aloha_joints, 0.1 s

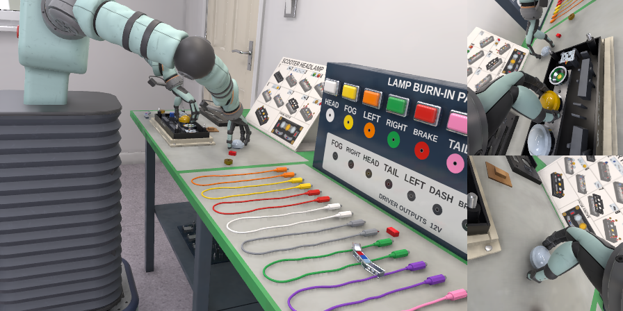R joints 65 54 -80 96 56 -45 57, 533 -146 14, 0 0 -100, 86 51 0, 59, tips 13 4 105, 18 75 105, 3 75 106. L joints 63 48 -79 120 51 -67 75, 413 47 50, 0 0 -100, -76 65 0, 40, tips 12 -12 105, 18 -64 106, 3 -65 105. Torso joints 246. Base. Camera 34 -1283 381, 38 87 -31, 92 -37 7
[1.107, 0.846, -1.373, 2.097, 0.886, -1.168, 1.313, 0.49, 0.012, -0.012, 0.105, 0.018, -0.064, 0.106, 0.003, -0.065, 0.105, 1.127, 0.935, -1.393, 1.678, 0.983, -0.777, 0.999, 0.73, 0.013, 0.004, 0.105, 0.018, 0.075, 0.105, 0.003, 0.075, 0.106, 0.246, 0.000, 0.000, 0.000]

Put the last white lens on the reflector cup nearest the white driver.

[1.107, 0.846, -1.373, 2.097, 0.886, -1.168, 1.313, 0.50, 0.012, -0.011, 0.105, 0.018, -0.065, 0.105, 0.003, -0.066, 0.105, 1.127, 0.935, -1.393, 1.678, 0.984, -0.778, 0.999, 0.47, 0.013, 0.015, 0.105, 0.018, 0.063, 0.106, 0.003, 0.063, 0.106, 0.246, 0.000, 0.000, 0.000]
